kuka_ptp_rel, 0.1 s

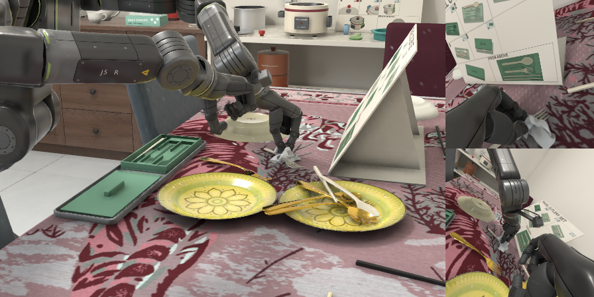R joints 74 80 -78 114 114 -30 -38, 460 -254 887, 21 27 -94, 58 74 34, 9, tips 18 30 106, 18 64 108, 7 44 74, -10 41 66, -22 39 60. L joints 94 -3 -112 71 55 -72 114, 576 -72 780, 5 -11 -99, -91 -41 0, 0, tips 14 -40 125, 25 -49 125, 3 -48 126, -10 -43 56, -22 -42 51. Torso joints 227. Base. Camera 479 -1302 1197, -3 95 -32, 100 3 -1

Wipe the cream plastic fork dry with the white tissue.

R: PTP_REL {A1 0.13, A2 0.08, A3 0.08, A4 0.07, A5 0.04, A6 -0.12, A7 0.07}
R: GRIP(8.2)
L: PTP_REL {A1 -0.74, A2 -0.62, A3 0.79, A4 -1.41, A5 -0.54, A6 -0.16, A7 -0.84}
SET_torso({t1 -1.0})
